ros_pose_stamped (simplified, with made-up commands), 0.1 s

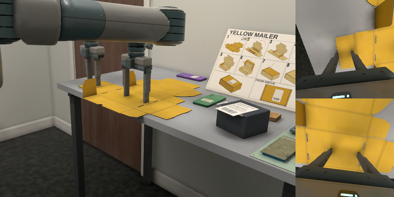R 654 -39 15, 0 0 -100, 0 -100 0, 103. L 653 245 17, 0 -4 -100, 0 -100 4, 52. Base. Camera -175 -915 403, 68 66 -31, 70 -71 2
right_pose: {position: {x: 0.6542, y: -0.0387, z: 0.0148}, orientation: {x: 1.000, y: 0.000, z: 0.001, w: 0.000}}
right_gripper: {position: 0.1034}
left_pose: {position: {x: 0.6532, y: 0.2450, z: 0.0167}, orientation: {x: 1.000, y: -0.002, z: 0.000, w: 0.021}}
left_gripper: {position: 0.0515}
base: {forward: 0.0000, left: 0.0000, turn_left: 0.000}

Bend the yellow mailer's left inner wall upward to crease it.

right_pose: {position: {x: 0.6536, y: -0.0385, z: 0.0039}, orientation: {x: 1.000, y: 0.000, z: 0.000, w: 0.000}}
right_gripper: {position: 0.1040}
left_pose: {position: {x: 0.6538, y: 0.2399, z: 0.0368}, orientation: {x: 0.999, y: -0.002, z: 0.000, w: 0.046}}
left_gripper: {position: 0.0500}
base: {forward: 0.0000, left: -0.0001, turn_left: 0.000}
